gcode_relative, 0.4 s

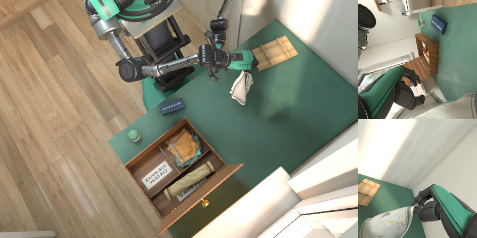R 575 108 1158, 16 27 -95, 45 84 32, 0, tips 15 46 122, 24 56 124, 6 52 123, -10 43 56, -22 41 51. L 483 58 1007, 89 -3 -45, 3 100 -2, 30, tips 15 -24 125, 23 -69 126, 6 -69 126, -10 -40 66, -21 -39 59. Base. Camera 960 -348 2203, -34 11 -93, 58 81 -12

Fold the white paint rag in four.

T1 G91 G1 X0.7 Y0.1 Z-0.4 A0.0 B0.0 C1.6 S0.0
T2 G91 G1 X3.2 Y-2.8 Z-3.2 A1.4 B-1.1 C-1.3 S30.4
